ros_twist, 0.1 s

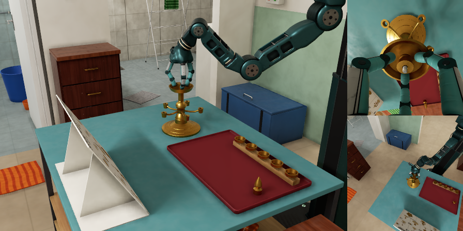R 634 -51 208, 2 3 -100, -89 46 0, 42, tips 0 -29 152, 25 15 153, -26 15 152. Base. Camera 809 1338 677, -9 -91 -40, -99 11 -1

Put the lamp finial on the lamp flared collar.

twist: {linear: {x: -0.002, y: 0.011, z: 0.114}, angular: {x: 0.00, y: 0.00, z: 0.04}}
gripper: {position: 0.039}
thumb: {thumb_x: 0.000, thumb_y: 0.031, thumb_z: -0.010}
index: {index_x: -0.041, index_y: -0.020, index_z: -0.017}
middle: {middle_x: 0.028, middle_y: -0.016, middle_z: -0.010}
cmd_vel: {linear: {x: 0.000, y: 0.000}, angular: {z: 0.00}}
